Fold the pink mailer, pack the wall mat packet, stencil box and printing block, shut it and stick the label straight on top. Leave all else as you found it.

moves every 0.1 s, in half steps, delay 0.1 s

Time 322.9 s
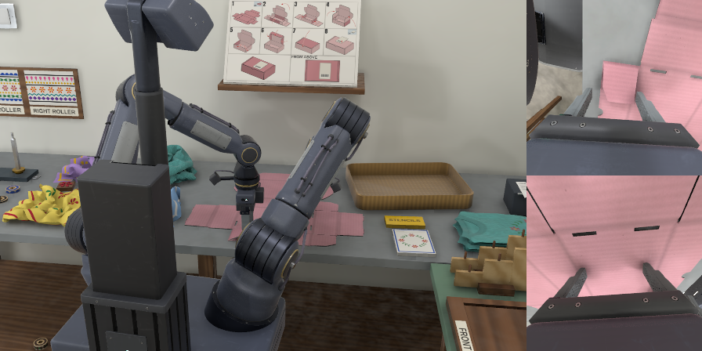C523 R515696639462592506484500401100e544601570 L483691614500600500512500599092e418590597

L437514510
L462512502
hold
hold
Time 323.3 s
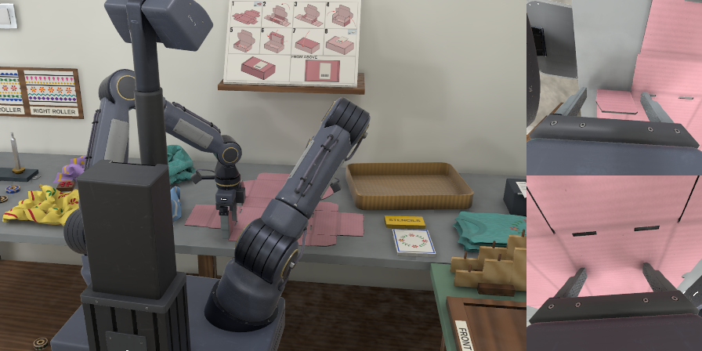C523 R515696639462593506484500401100e544601570 L473693616500600500515500599096e413588597

hold
hold
hold
L500500500500500500461
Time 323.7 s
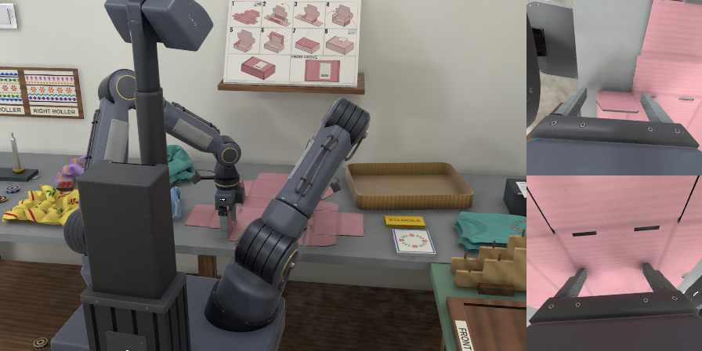C523 R515696639462592506484500401100e544601570 L473693616500600500515500599096e413588597

hold
hold
L499500502498500501500
L499496504485500502500
L500492506470500504500
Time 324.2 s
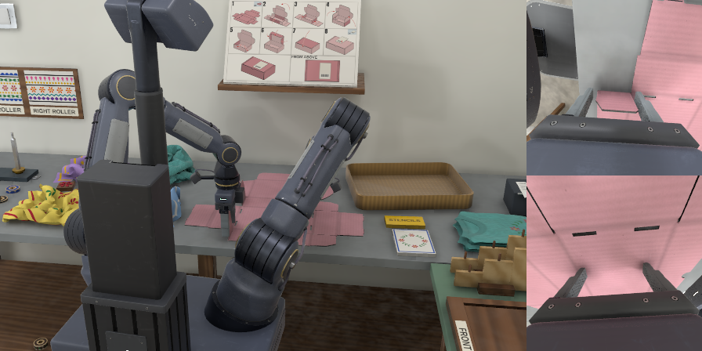C523 R515696639462592506484500401100e544601570 L473692617499600496515504599061e413589598

L500488508457500507500
L501488511448500509500
L503488513442500509500
L504490516442500509500
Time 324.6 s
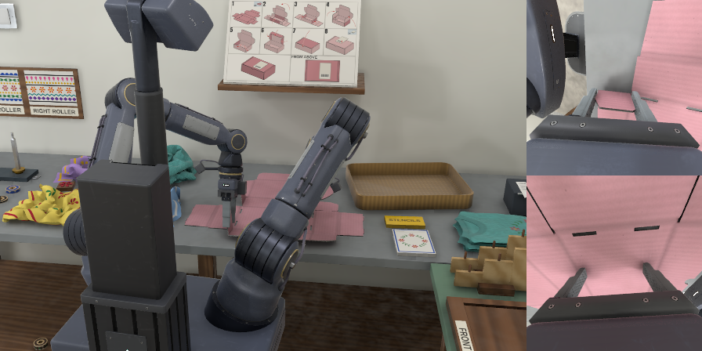C523 R515696639462592506485500401100e544600570 L473690619493591460514540590060e415600611

L504490516442500507500
L504494516447500507500
L501496511466500503500
L501500502491500502528
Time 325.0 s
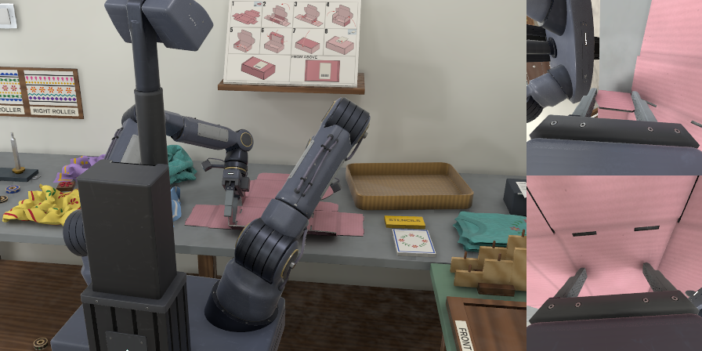C523 R515696639462592506485500401100e544600570 L473688622489571431512570570060e420616621

L500504492521500497500
L500508485543500493536
L498512483556498490500
L500510485560500491500
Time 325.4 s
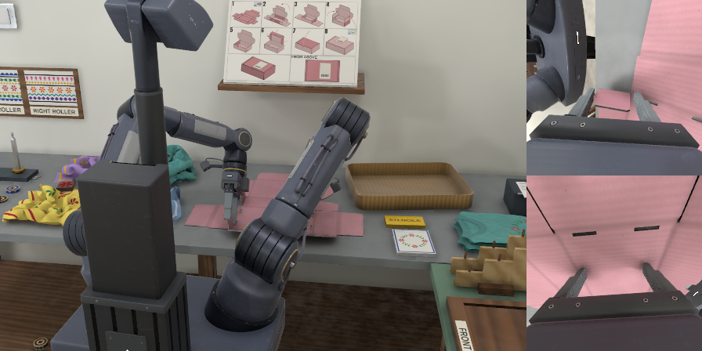C523 R515696639462592506485500401100e544601570 L473690619493587451514549586083e416604614

L515498490562500492500
L533488494560500491460
L541490484554500492500
L545498471550500491500
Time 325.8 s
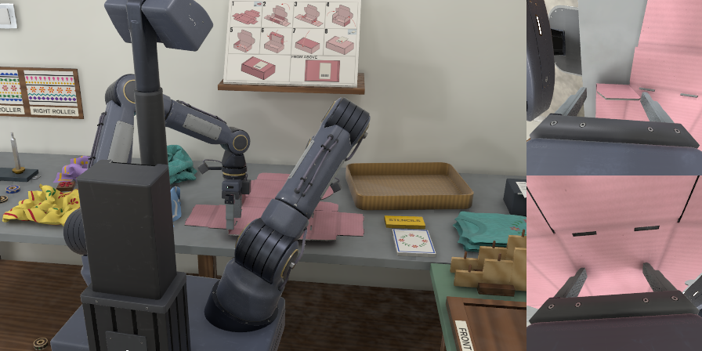C523 R515696639462592506485500401100e544601570 L479689617498600493515507599090e416590599

L546504467548500492500
L543510472550500492500
L538518483548500492500
L531524494543500493500
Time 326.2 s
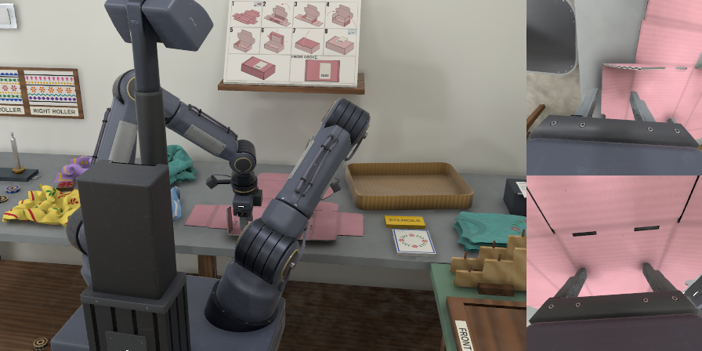C523 R515696639462592506485500401100e544601570 L488691611504596529515471595056e426585584

L522516512528500495500
L512504526511500499496
L502486530496500501500
L501474521487500501487
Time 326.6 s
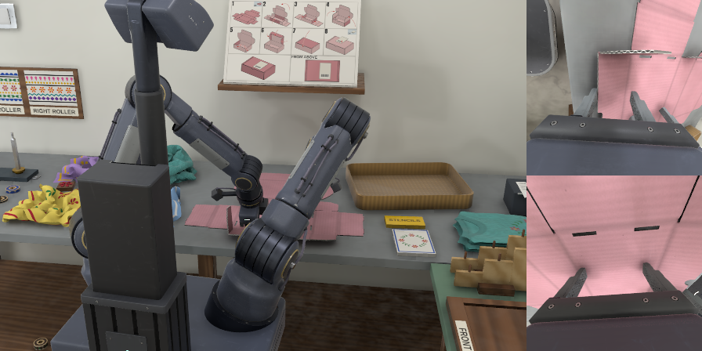C523 R515696639462592506485500401100e544601570 L491692614506592539515461591057e431585580

L502470525479498503500
L504474526472500505481
L503480528467500506500
L503486528468500504491
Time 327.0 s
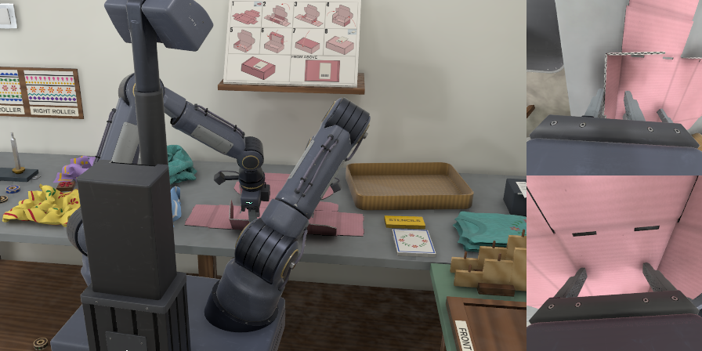C523 R515696639462592506485500401100e544601570 L491686619502598518515482597028e426587590

L503490528470500502500
L504498526474500504492
L502518517481500503500
L500538506489500501495
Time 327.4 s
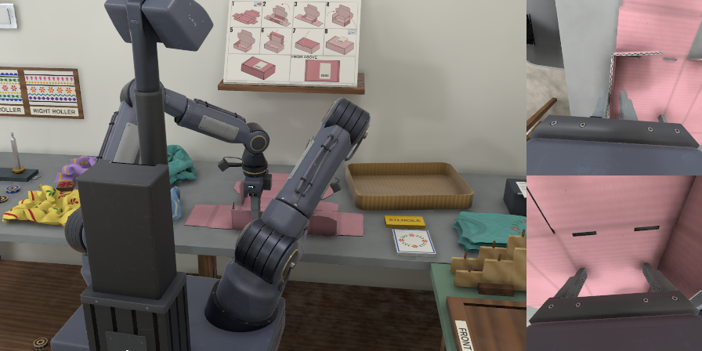C523 R515696639462592506485500401100e544601570 L492686623500600503515497599019e426593599

L500550500494500500500
L498550499498500499486
L498534499
L498516501
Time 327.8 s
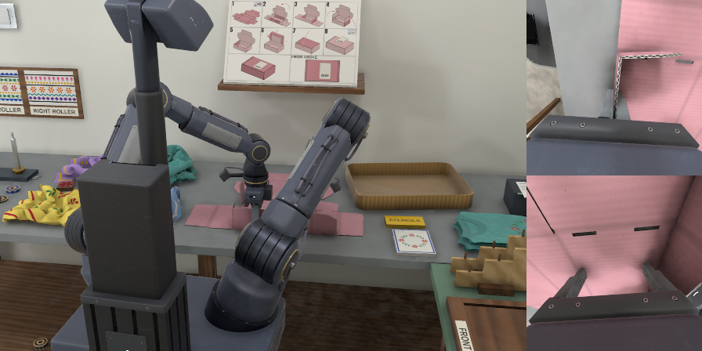C523 R515696639462592506484500401100e544601570 L492694622500600501515499599003e428596601

L498518501
hold
hold
R505482489499500496460 L498514499
R515432481500500494460 L498508499
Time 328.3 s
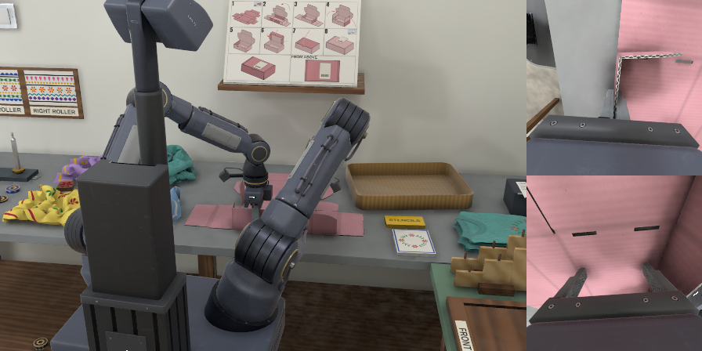C523 R516695638463593504485499401100e543600569 L492694622500600501515499599003e428596601

R530396466501500490460 L496504499
R547396446500500485500 L497498495
R564418424497500481460 L501498482
R574444410497500481460 L507498467
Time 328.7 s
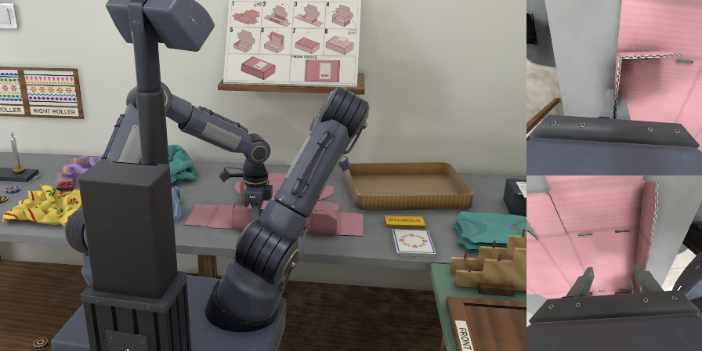C523 R526676628473596505484500401060e539589553 L492694621500600501515499599003e428595600

R574466400496500484460 L511500459
R569484396497500489460 L510502461
R561516404498498493460 L505510474
R550548420499498498470 L501518490
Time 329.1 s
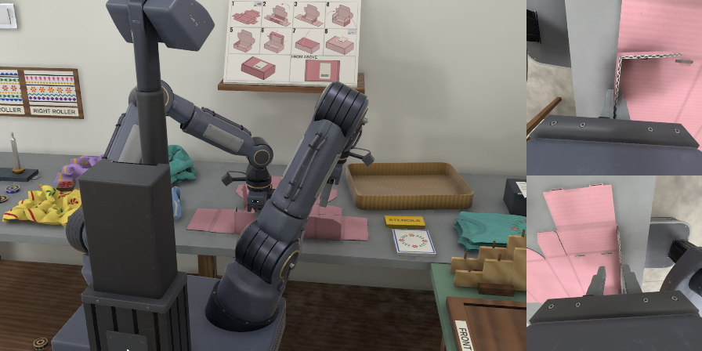C523 R541672607481598503485500401016e535582536 L495694614500600501515499599003e430594597

R531574454
R516580488 L497518497
R510556525500500500500
R509520550
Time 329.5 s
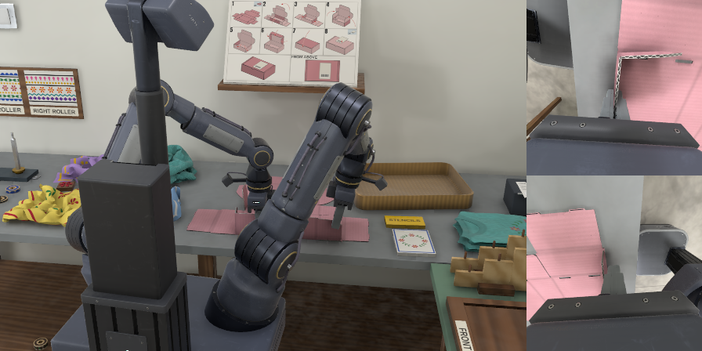C523 R546687603481598503485500401000e539585539 L495694614500600502515498599003e430594597

R500500564
R485498564
R466498559
R449498553
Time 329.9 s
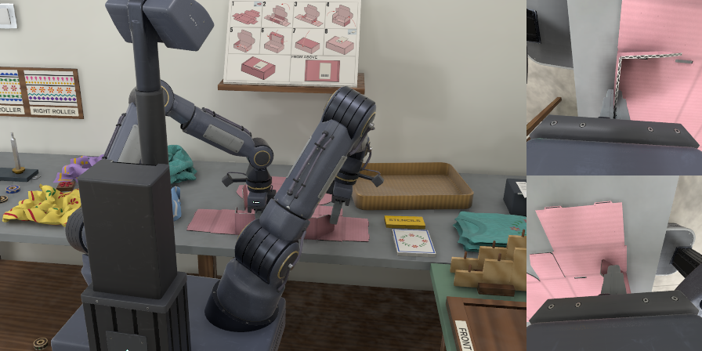C523 R543687616481598502485500401000e542589549 L495694614500600501515499599003e430594597

R441498534
R439498519
R435500501
R437500487
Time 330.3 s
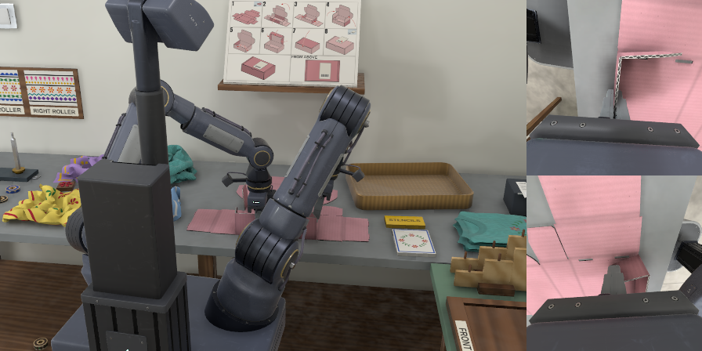C523 R530687621481598503485500401000e539589553 L495694614500600501515499599003e430594597

R448498478
R460498473
R474498474
R483492479500502500540
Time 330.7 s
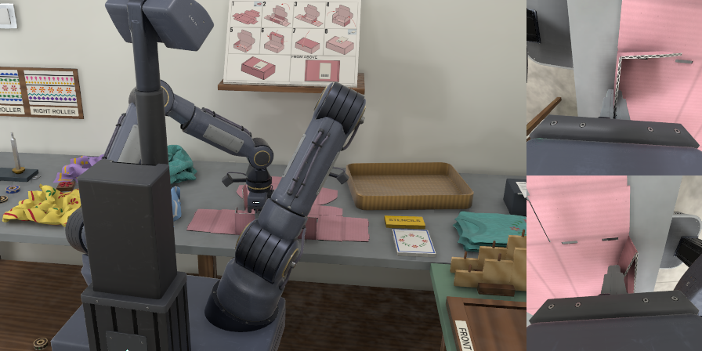C523 R522687616482598503485500401000e537586550 L495694614500600502515498599003e430594597

R499456502498514499540
R512424524496528499540
R525428538492542498540
R530456541491552496540
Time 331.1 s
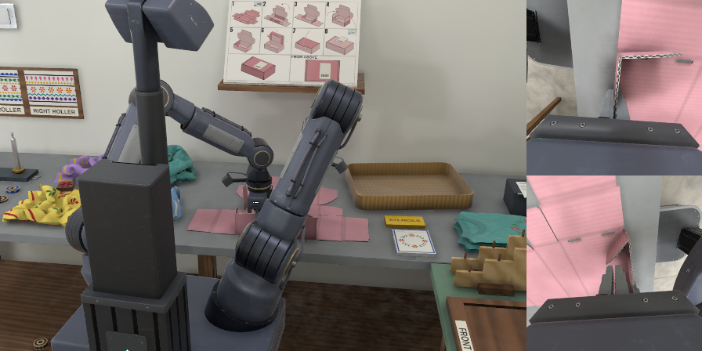C523 R524675620483598504467498406018e535584547 L495694614500600502515498599003e430594597

R534480544491558496538
R534492544491560496500
R536502543491560496500
R537508541493560496500
